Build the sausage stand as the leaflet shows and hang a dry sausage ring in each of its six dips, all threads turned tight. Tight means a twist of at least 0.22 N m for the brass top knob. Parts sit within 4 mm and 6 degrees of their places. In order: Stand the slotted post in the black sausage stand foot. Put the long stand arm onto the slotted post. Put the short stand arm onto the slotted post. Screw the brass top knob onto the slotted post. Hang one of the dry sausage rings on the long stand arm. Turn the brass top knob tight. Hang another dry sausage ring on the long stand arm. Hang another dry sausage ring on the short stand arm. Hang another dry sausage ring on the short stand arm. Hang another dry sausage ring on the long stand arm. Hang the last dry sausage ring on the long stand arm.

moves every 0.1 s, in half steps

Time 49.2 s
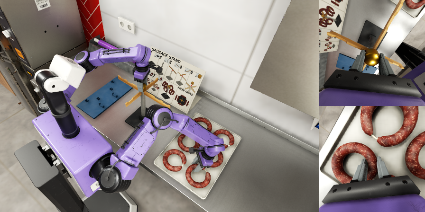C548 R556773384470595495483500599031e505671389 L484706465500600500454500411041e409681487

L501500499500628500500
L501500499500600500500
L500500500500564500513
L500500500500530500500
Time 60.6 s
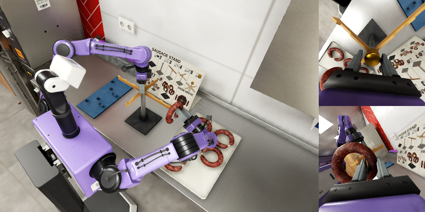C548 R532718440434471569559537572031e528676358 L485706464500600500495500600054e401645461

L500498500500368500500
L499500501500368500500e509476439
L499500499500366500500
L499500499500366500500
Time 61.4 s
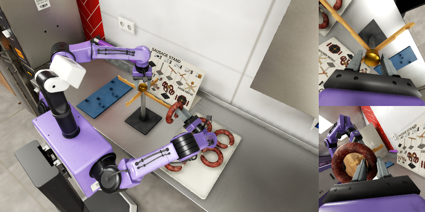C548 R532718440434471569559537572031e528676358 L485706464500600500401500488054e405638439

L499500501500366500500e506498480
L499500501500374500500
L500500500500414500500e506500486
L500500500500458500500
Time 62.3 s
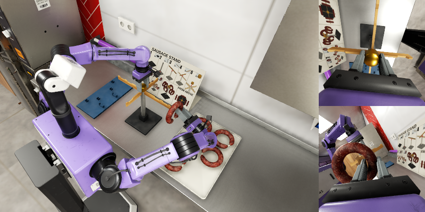C548 R533718440434471569559537572031e528676358 L485706464500600500432500427042e407638435

L500500500
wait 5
R497498500
hold
hold
R499498501
hold
hold
L499500499500546500500
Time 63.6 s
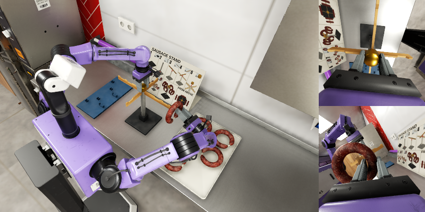C548 R532718440434471569559537572031e528675358 L485706464500600500432500427042e407638435

L499500499500592500500
L499500501500626500500
L499500501500632500500
L499500501499634499500e482512569
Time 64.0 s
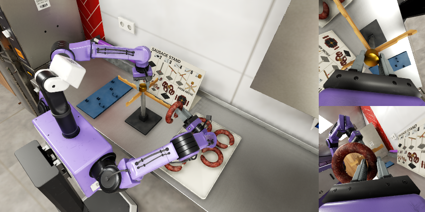C548 R532718440434471569559537572031e528675358 L484706464500600501400500492042e404638443

L500500500500634500500
L500500500499634501500
L500500500500632500500e489526568
L500500500499632499500
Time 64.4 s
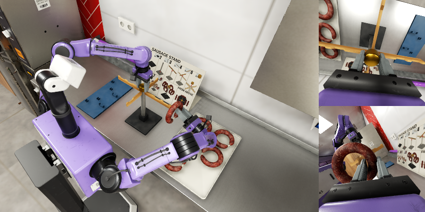C548 R532718441434471569559537572031e528675358 L484706464500600501427499568042e402641454

L500500500499632499500
L500500500497634500500
L499500499499634501500e498538559
L500500497499634501500
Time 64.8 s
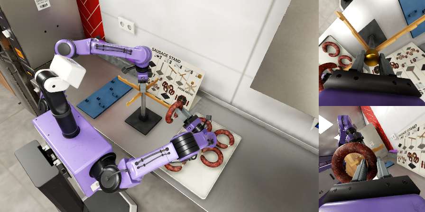C548 R532718441434471569559537572031e528675358 L484706465499600501501499600042e401647465

L500500497499632499500
L499500499497632500500e502544550
L499500499497634500500
L499500499499634501500
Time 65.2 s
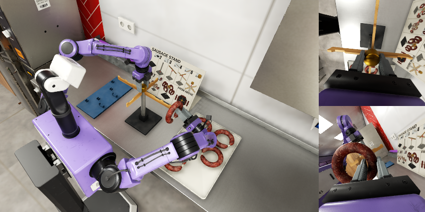C548 R532718441434471569559537572031e528675358 L484706465500600500574500567042e401655474

L499500499499634501500e509550539
L499500499500632500500
L499500499500632500500
L499500499500634500500e514550530
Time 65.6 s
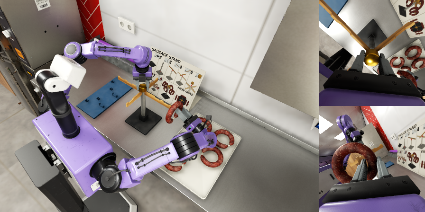C548 R532718441434471569559537572031e528675358 L485707465500600501600500491042e403663480

L499500499500634500500
L499500499497634500500
L499500499497632500500e516552520
L500500497499632499500
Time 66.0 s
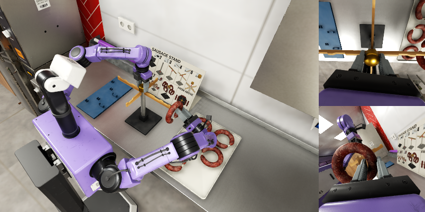C548 R532718441434471569559537572031e528675358 L484707465500600500561500421042e405672484

L500500497499634499500e521556516
L500500497500634500500
L499500499499634499500
L499500499499632499500e510526505
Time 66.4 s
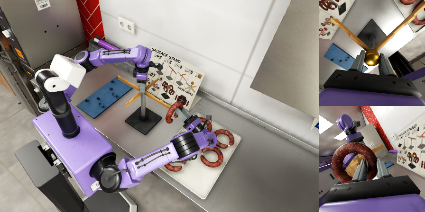C548 R532718441434471569559537572031e528675358 L485707465500600500483500401041e409680487

L499500499497632500500
L499500499499634501500
L499500499500630500500
L499500499500592500500
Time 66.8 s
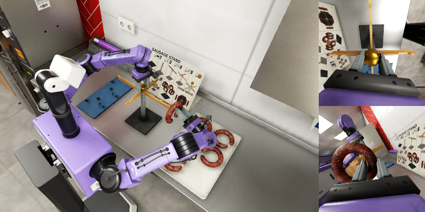C548 R532718441434471569559537572031e528675358 L484707465500600500418500443041e411686487

hold
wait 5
L499502499
hold
hold
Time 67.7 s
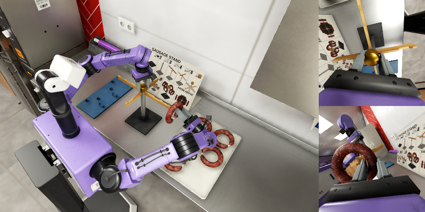C548 R532718441434471569559537572031e528675358 L484707464500600500413500451041e412687487

L499502499500502500513
hold
hold
L499500501500502500500
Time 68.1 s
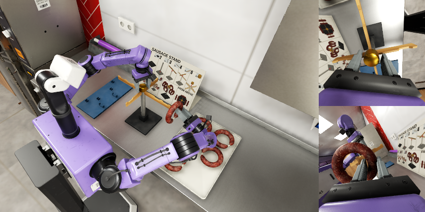C548 R532718441434471569559537572031e528675358 L484707464500600500412500452054e412687487

hold
hold
hold
L499462499
L496426501500498500500
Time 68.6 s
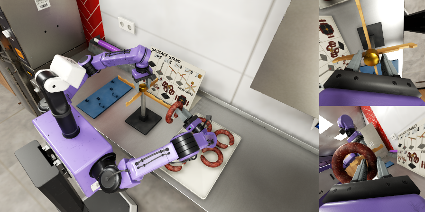C548 R532718441434471569559537572031e528675358 L484706465500600500412500453054e412687487

L480402513500490500500
L461410528500482500474
L436440552500476500500
R493498504 L418474568500474500500
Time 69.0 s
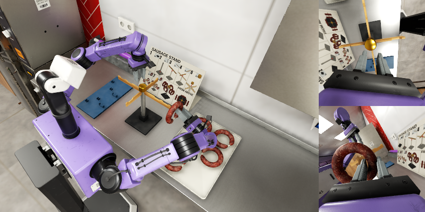C548 R532718440434471569559536572031e528675358 L479690468500600500416500445028e405673485

R479500522 L408510577500472500500
R460500540500500497500 L408532577500472500500e405532542
R447502552 L415554571500472500500
R442502552e477486543 L424570562500474500500
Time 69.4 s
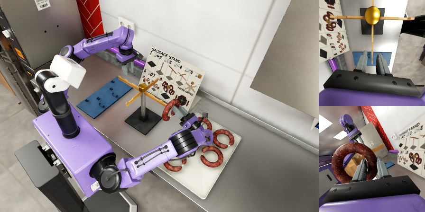C548 R527718446433471569559535572031e526674361 L463694482501600500427501432028e388677492

R442504552e476488544 L443592545501476501500
R443504550 L465600527500480503500
R443504550 L487578512
R447506546 L498544507
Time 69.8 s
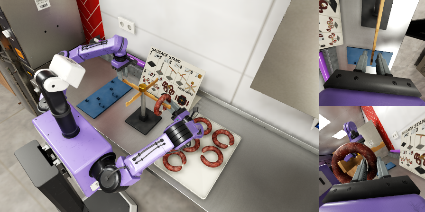C548 R516719455433472569560535572031e522673369 L455710488500600500436500423028e379689497

R464502531
hold
hold
L500498497501500499479
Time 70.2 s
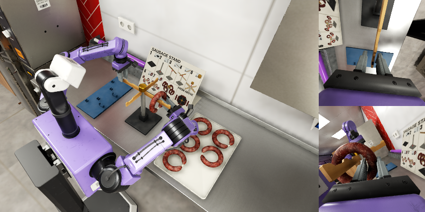C548 R512719459434471569560535572031e521673371 L455712489500600500436500423028e379690497

hold
R500500500
hold
R499500501 L500500500500500500540
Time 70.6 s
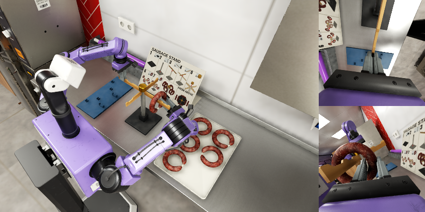C548 R512719459434472569560535572031e521673371 L455712489500600500436500423006e379690497

R491504503 L500498500500500500540
R484510504 L500494500500500500533
R486514502e492502512 L500478500
R492514500 L500456500
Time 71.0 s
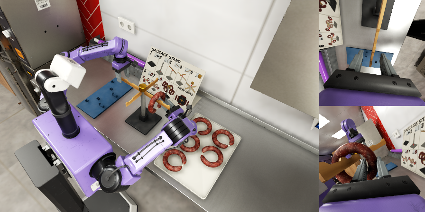C548 R510721460434471569560535572031e520673373 L456711489500600500436500423050e379690497

R496512498 L499430499
R497508497500500500515 L499414499
L500432497
hold
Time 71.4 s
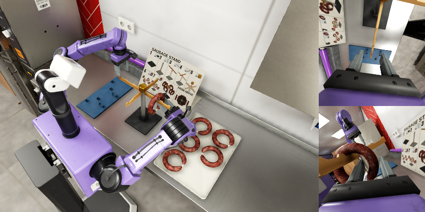C548 R509722459434471569560535572046e520674374 L456698489500600500436500423050e380680494

R500500500
hold
hold
hold
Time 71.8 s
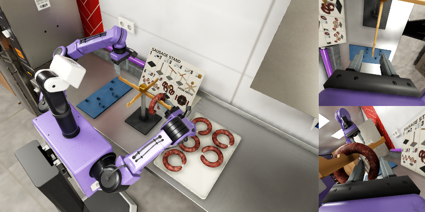C548 R509723460434472569560536572046e520674374 L456697489500600500436500423050e380679494

hold
hold
hold
R522510477 L499500501
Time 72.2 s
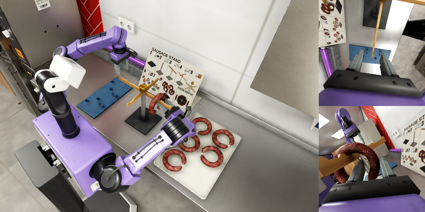C548 R509722459434472569560536572046e520674374 L456697488500600500436500423050e380679494

R544520453500498497500
R563528430496494484500e522508468
R566528425493488471497e512498475
R566528422490482463500e506492480
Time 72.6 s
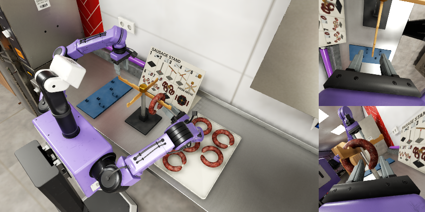C548 R519727449430478568560532573043e523675369 L456697489500600500436500423050e380679494

R564526424490480460500e508496482
R566526424489480459500e508498482
R566526424489480459500e508500485
R569526422489480459500e506502486
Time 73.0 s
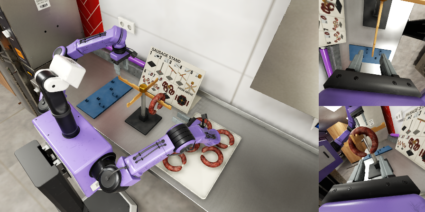C548 R530731436420501559558523578043e525675365 L455697489500600500436500423050e380679494

R569526422490480457500e506504489
R569526422490480457500e507508490
R569526422490480457500e509510495
R571528423489480459500
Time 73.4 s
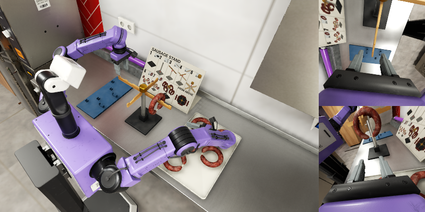C548 R543736422417526549553513584043e526676363 L455697489500600500436500423050e380679494

R572530422489480459500
R572532422489480459500
R572534422490482460500
R573536423489482459500e505520506
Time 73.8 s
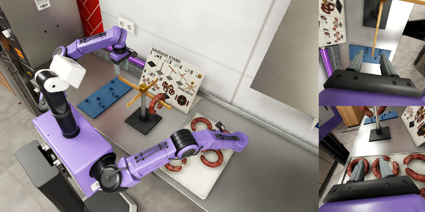C548 R556742408421549537545506589043e528679362 L455697489500600500436500423050e380679494

R572540425490480457500e505520509
R572546428490480457500e502524514
R569552430489480459500
R562568440489482459500
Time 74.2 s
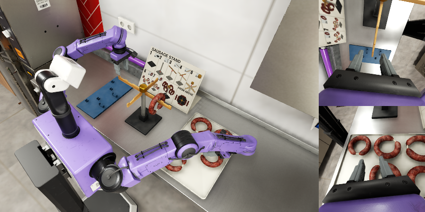C548 R569749395432569525536502593043e529683363 L455697489500600500436500423050e380679494

R550576451490482460500
R531558471493486471500
R515530486
hold
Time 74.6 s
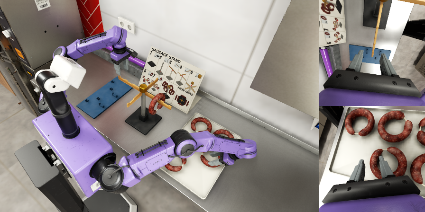C548 R575760388444581516528500596043e528686367 L455697489500600500436500423050e380679494

hold
hold
R500524500
R501546501
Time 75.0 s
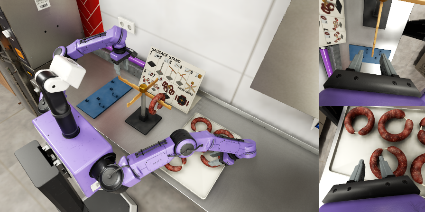C548 R575760388445582516528500596043e528686367 L455697489500600500436500423050e380679494

R500560500
R503552500501500499500
R501540499
R500526500
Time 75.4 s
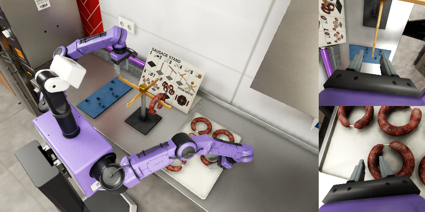C548 R576770388445582516528500596043e530692367 L456697489500600500436500423050e380679494

R499514501
R499508501
R500504500
hold
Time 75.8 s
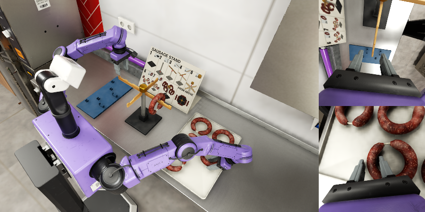C548 R575772388445582516528500596043e530694367 L455697489500600500436500423050e380679494

hold
R500498500500500500460
R500498500500500500460
R500498500500500500460
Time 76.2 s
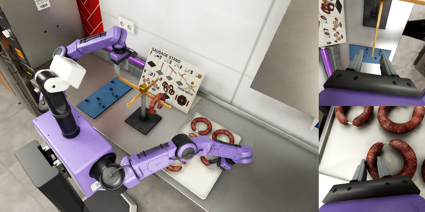C548 R576772388445582516528500596032e530694367 L455697489500600500436500423050e380679494

R500500500
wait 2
R500476500
R499450501500498500500e490466507
R496428504504484496500e484452515
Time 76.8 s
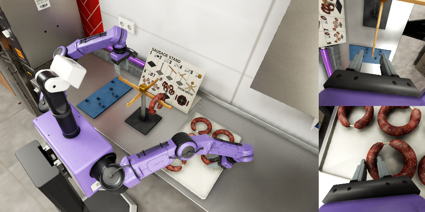C548 R576768388445582516527500596032e529691367 L456697489500600500436500423050e380679494

R491424508509470492500
R485426514512460489500
R484428518512458486500
R482430522512458486500
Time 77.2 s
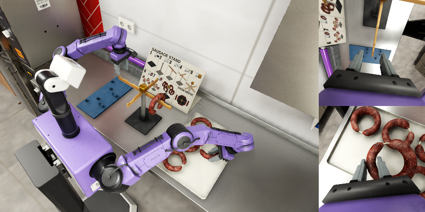C548 R573755391448585509504492600032e525681371 L455697489500600500436500423050e380679494

R482432525513458488500
R479432528513458488500
R479434528513458488500
R478434529513458488500
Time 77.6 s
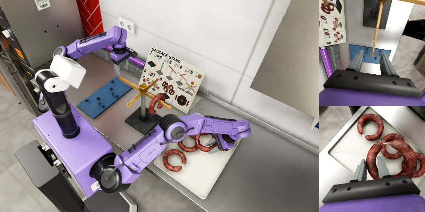C548 R570743396454589503477485596032e518672375 L455697489500600500436500423050e380679494

R478434529512458489500e457460521 L504498496497498500500
R476434530513458488500 L526488478489488500500
R478436529512458486500 L551476458479478498500
R479436530512458486500 L570466443472472496500e563480485
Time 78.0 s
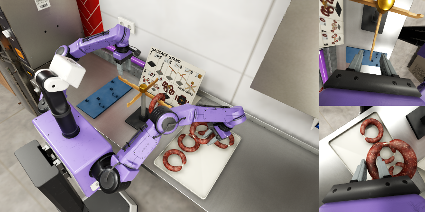C548 R566731401462592498451481585032e509664379 L461694484501600492443494418050e384677493

R479438530512458489500 L577462439469470496500e567482481
R478436532512458489500 L579460438469468496500e564482478
R478436532513460488500 L576458440469468496500e562484475
R476436533513458488500 L576456440470468495500
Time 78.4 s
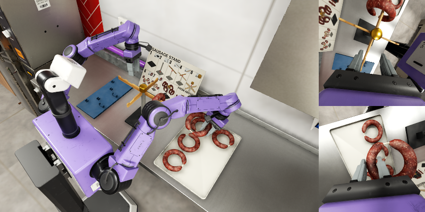C548 R562720407470595496430480568032e501658380 L475687474506596474459479411050e396673489

R476436533513458488500 L574454442470468495500
R478436535513458488500 L577454442469468496500
R479436533513460488500 L578454443468468495500
R478438535513460488500 L580456442468468495500
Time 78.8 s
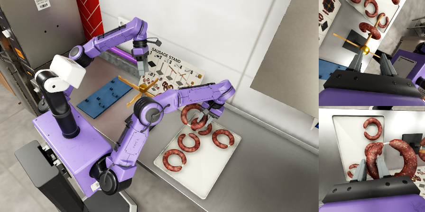C548 R558709413478598497413482546032e494653380 L489679464514590459476462410050e406671483

R478438535512458489500e463482502 L578456443469466493500
R476436536512458489500e468482497 L578458443469466496500
R475436534512458489500e475476485 L578458443469468496500
R475436534513458488500e478474479 L581460441468468495500
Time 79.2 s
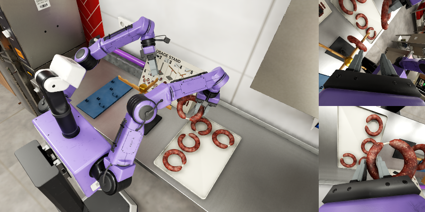C548 R554698419486599499403487521032e488649380 L503672454525581446493446416050e415669477

R478436535513458488500 L583464439469468493500
R478434535513458488500 L583470436469466493500
R479436533513458488500 L581478438469466496500
R485444522513458488500 L577494436469466496500e523518489
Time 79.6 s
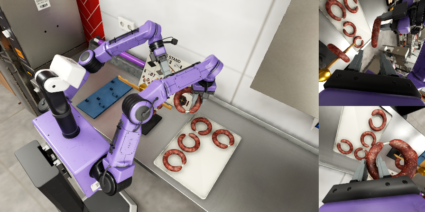C548 R550687425494600505400494494032e485646377 L517667443539569439507431428050e421669472

R494458508512462489500 L569508439470470495500
R500476500507474493500 L548512455479478495500
R501488499
hold
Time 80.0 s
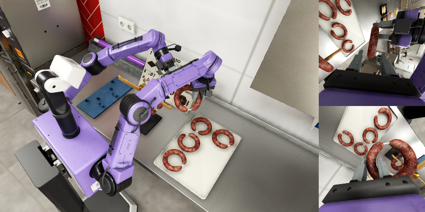C548 R550683426497600509402499479032e483644375 L525669435547561437514424437050e424672471

hold
hold
hold
hold
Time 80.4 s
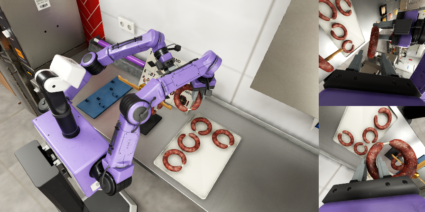C548 R550683426497600508402499479032e483644375 L525669436548561437514423437050e423672472

R500500497
R500500497
hold
hold
L511514482
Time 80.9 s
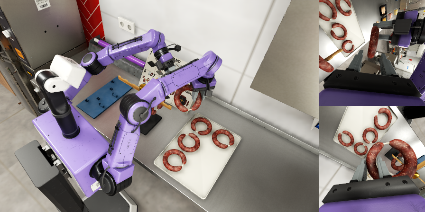C548 R550683426497600508402499479032e483644375 L525669436548561437514423437050e423672472

L521530467
L528538457
L527534464
L518522475
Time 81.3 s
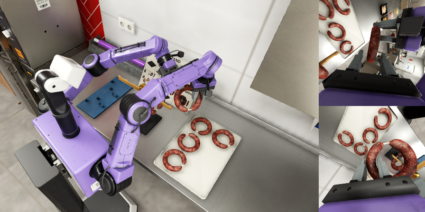C548 R550683425497600508402499479032e483644375 L529674430547561436514424437050e426674470

L510514485499500499500
hold
hold
hold
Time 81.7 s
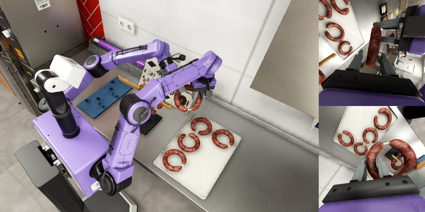C548 R550683426497600508402499479032e483644375 L531676428548560436514423438050e427675470

L500500500500500500460
L500500500500500500460
L499500499500500500461
hold
